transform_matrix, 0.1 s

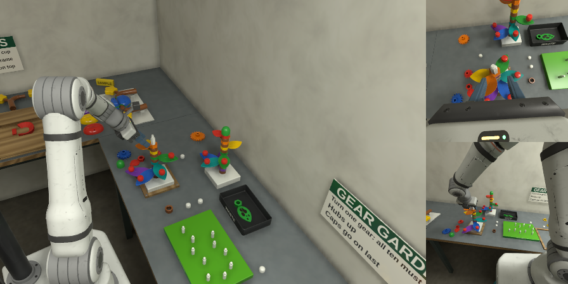R 427 407 244, 59 -6 -81, -12 -99 -1, 46. Base. Camera 65 -543 1037, 46 63 -62, 83 -56 4
matrix: 0.801 -0.117 0.587 0.427 -0.098 -0.993 -0.065 0.407 0.590 -0.005 -0.807 0.244; gripper: 0.046
base: 0.000 0.000 0.000

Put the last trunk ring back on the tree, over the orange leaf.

matrix: 0.796 -0.160 0.583 0.420 -0.132 -0.987 -0.090 0.377 0.590 -0.005 -0.807 0.226
